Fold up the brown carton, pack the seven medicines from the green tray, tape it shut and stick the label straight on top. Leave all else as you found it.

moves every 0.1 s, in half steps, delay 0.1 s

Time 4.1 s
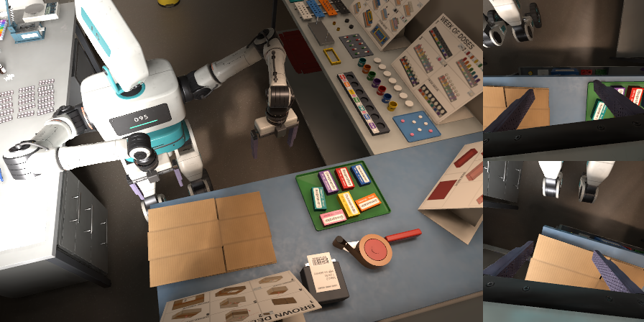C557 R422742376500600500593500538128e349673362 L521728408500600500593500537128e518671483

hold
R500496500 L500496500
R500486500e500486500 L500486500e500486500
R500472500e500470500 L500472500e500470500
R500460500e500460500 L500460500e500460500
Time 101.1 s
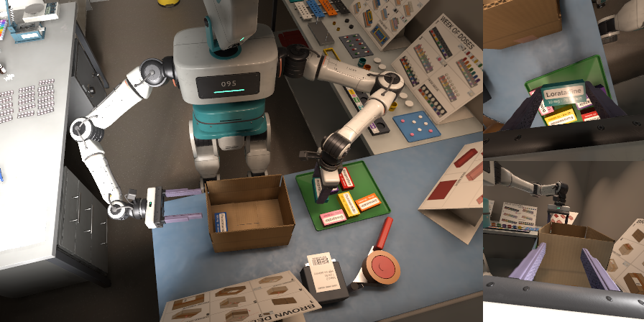C557 R461732359600500510510500400076e361707415 L561745378500600499498501600091e612679435

L455386485e474454452
L442394480500498500500e462452443
L424412475500496500500
L405440469
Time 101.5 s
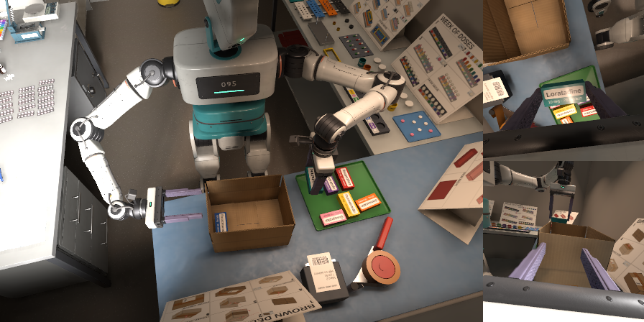C557 R461732359600500510510500400076e361707415 L549721374500600499495501600091e606670425

L390474465501498502500
L383496463501496502500
L382504461
R500500500 L381506459498498501500
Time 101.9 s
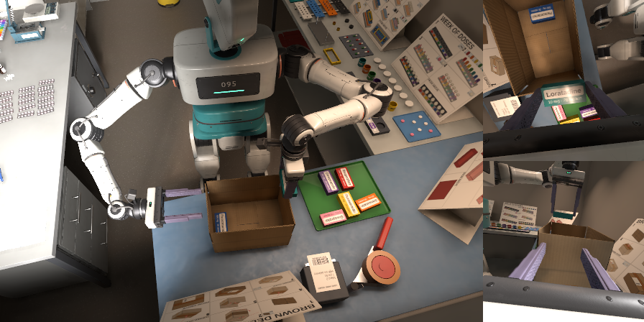C557 R461732359600500510510500400076e360707415 L525715367500600501493499600091e590664408

L379506461498496501500e399486444
L386504463
L394504465498498501500
L406504468
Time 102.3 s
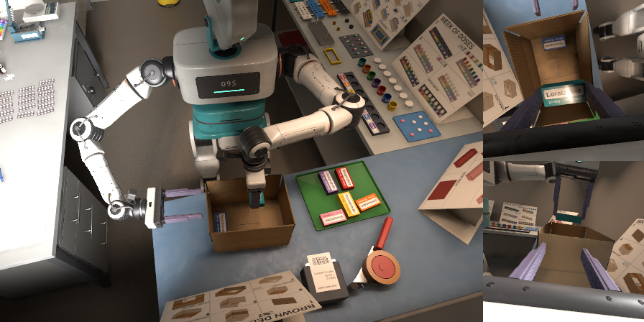C557 R461732359600500510510500400076e361707415 L500716359500600501491499600091e567661395

L422504472498498501500
L447502481
L477500492
hold
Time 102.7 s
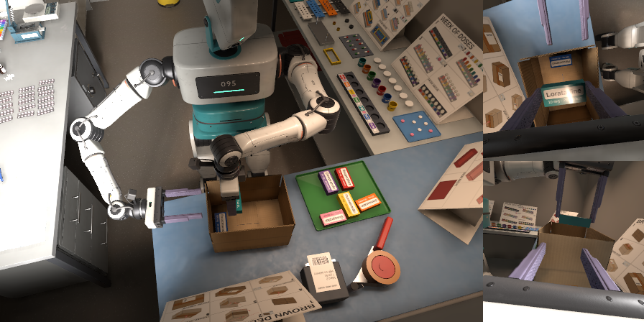C557 R461732359600500510510500400076e361707415 L485717355500600501489499599091e550661391

L502500499
L502500499498500501500
hold
L500500500
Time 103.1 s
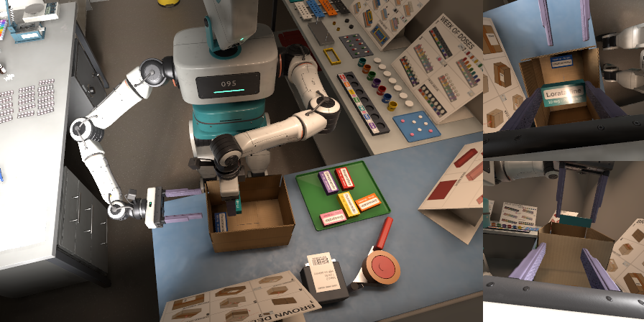C557 R461732359600500510510500400076e361707415 L485717354500600500490500599091e550661391

L500514500
L500540500
L500568500
L500586500
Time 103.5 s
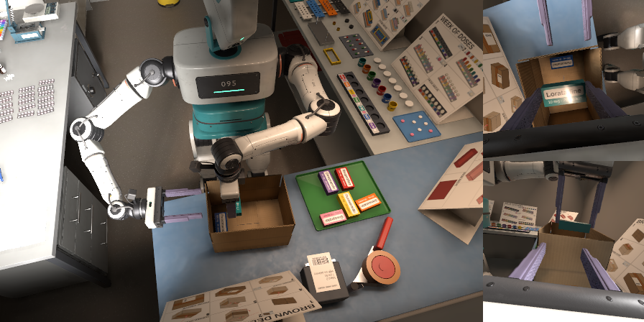C557 R461732359600500510510500400076e361707415 L485723354500600500489500599091e550663391

L500598500
L500608500
L500612500
L502612499
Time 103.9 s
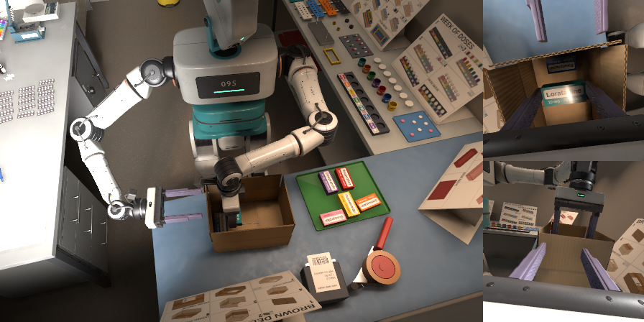C557 R461732359600500510510500400076e361707415 L485745354500600500490500599091e551674390

L500602500
L500586500
L500558500
L500524500
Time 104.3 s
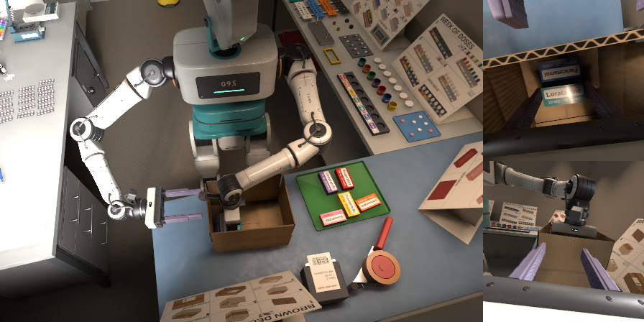C557 R461732359600500510510500400076e361707415 L485766354500600500489500599091e550685390

L500504500
hold
hold
L500500500500500500517
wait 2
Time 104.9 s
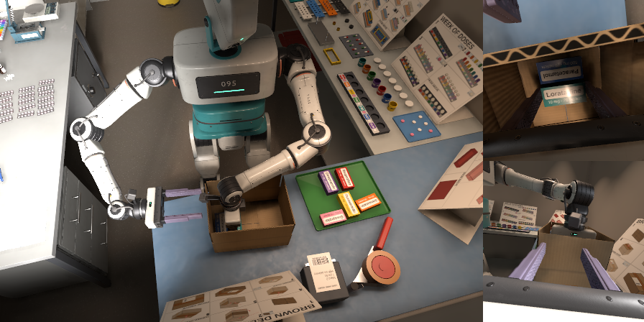C557 R461732359600500510510500400076e361707415 L485767354500600500490500599091e550687390

hold
hold
hold
L500484500
L500456500
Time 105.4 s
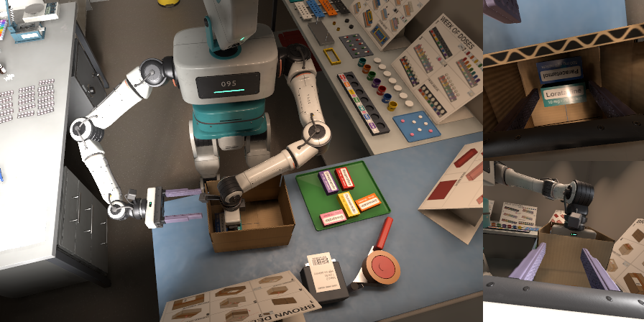C557 R461732359600500510510500400076e361707415 L485767354500600500490500599108e550687390

L500426500
L500404500
L500390500
L499380498
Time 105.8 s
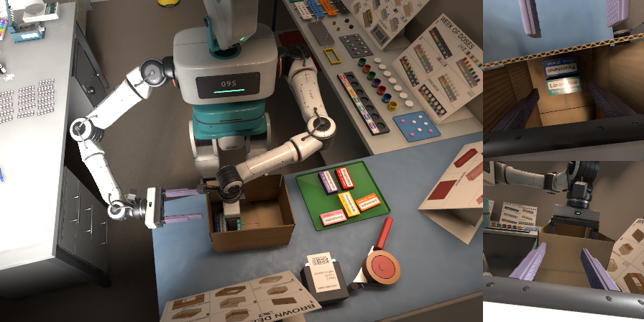C557 R461732359600500510510500400076e361707415 L485749354500600500490500599108e552679390

L500376500
L504374502
L529400514
L571448535502496499500
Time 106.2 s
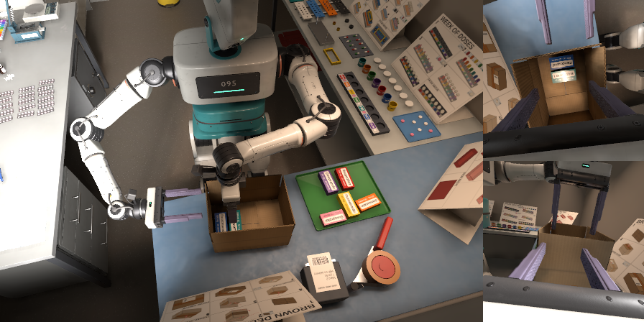C557 R461732359600500510510500400076e361707415 L486722355499600500490500599108e551666390

L605486548502494499500
L616496553500494500500
L617498555500494500500
L617500555502494499500e608502563
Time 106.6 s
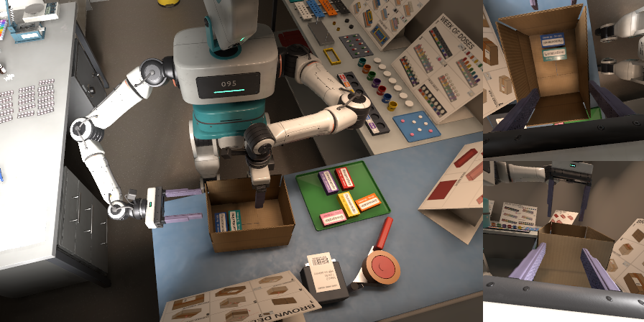C557 R461732359600500510510500400076e361707415 L508718365499600499486501599108e572663397

L618500556
L618498556502496499500
L615504556502494499500
L614516554502494499500
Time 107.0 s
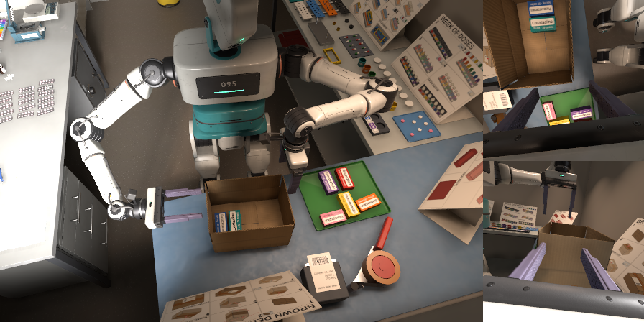C557 R461732359600500510510500400076e361707415 L534717376500600499482501598108e595664412

L607538551504494499500
L600564547504494499500
L588582541502494499500
L580592537
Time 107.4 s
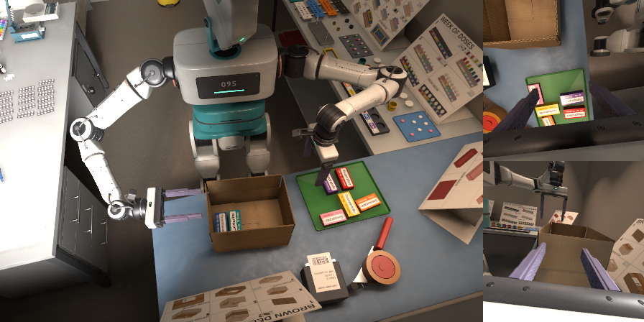C557 R461732359600500510510500400076e361707415 L556728387499600500478500597108e611671433

L573592534500496497500
L567588533502494499500
L556578527500494500500
L543568519
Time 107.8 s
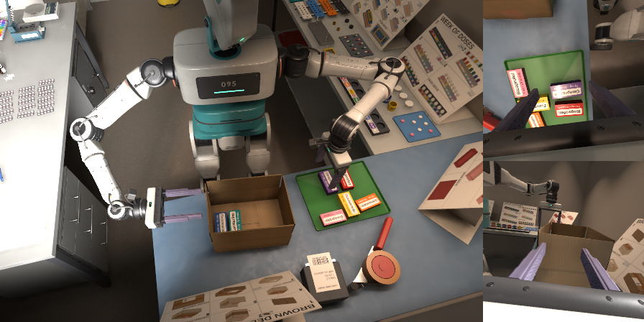C557 R461732359600500510510500400076e361707415 L572747394500600501474499597108e617678452

L526548513
L511520505
L501504502
hold
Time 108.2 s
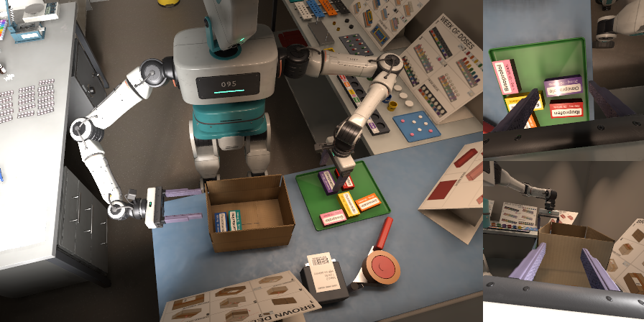C557 R461732359600500510510500400076e361707415 L577755396500600500473500596108e618680458

hold
L500514500
L499530498500502500500
L499542498
L500544500
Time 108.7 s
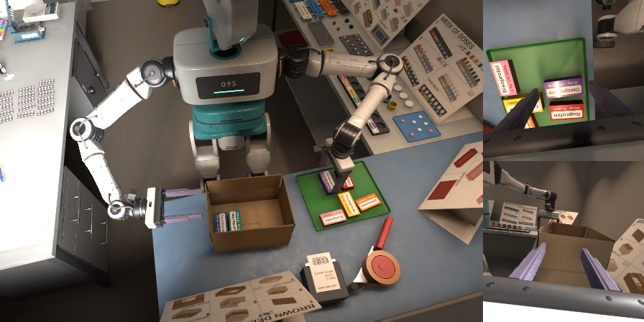C557 R461732359600500510510500400076e361707415 L577759396500600500474500597108e618680458

L501540502e500500493
L500530500
L499516498
hold
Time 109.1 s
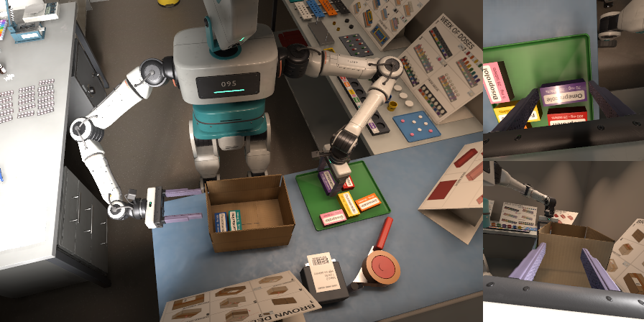C557 R461732359600500510510500400076e361707415 L577767396500600500474500597108e618681456

hold
hold
L500500500500500500497
hold
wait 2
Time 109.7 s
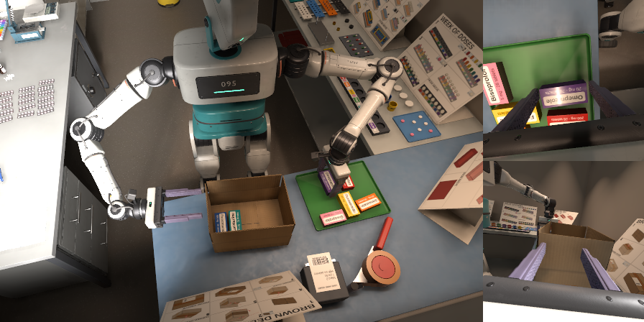C557 R461732359600500510510500400076e361707415 L576768396500600500474500597108e618681456

L500500500500500500497
hold
L500500500500500500497
hold
